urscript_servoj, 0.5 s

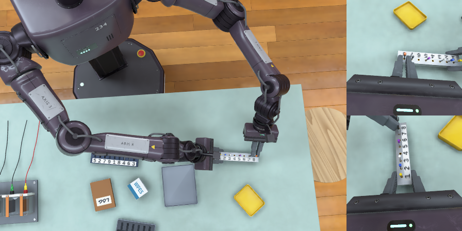R joints 81 -4 -109 55 -28 0 -86, 620 199 20, 35 56 -75, 85 -53 0, 30. L joints 38 45 -25 71 -58 -14 47, 673 315 44, 59 -37 -72, -53 -85 0, 6. Torso joints 732. Base. Camera 585 13 1332, -14 8 -99, 48 87 1
servoj([1.4177, -0.0677, -1.8957, 0.9644, -0.4965, -0.0034, -1.5008]) # right
rq_move(186) # right
servoj([0.6577, 0.7854, -0.4343, 1.2366, -1.0079, -0.2416, 0.8157]) # left
rq_move(240) # left
set_torso([0.732])
set_base([0.000, 0.000, 0.0000])

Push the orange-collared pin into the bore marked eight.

servoj([1.4161, -0.0657, -1.8956, 0.9667, -0.4916, -0.0064, -1.5015]) # right
rq_move(252) # right
servoj([0.6661, 0.7877, -0.4315, 1.2469, -1.0210, -0.2482, 0.8293]) # left
rq_move(236) # left
set_base([0.000, 0.000, 0.0002])
